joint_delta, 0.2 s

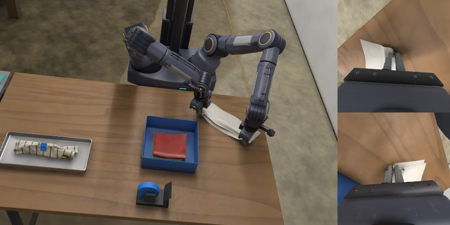R joints -18 63 37 91 -43 59 20, 354 137 26, -16 11 -98, -81 56 20, 8. L joints 24 43 20 82 -44 70 -111, 501 348 25, -16 11 -98, 81 -56 -20, 10. Torso joints 415. Base. Camera 1533 -121 1248, -68 7 -73, -3 99 12

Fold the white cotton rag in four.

R497498495499496503501518 L500499502502500492502518 B500500500
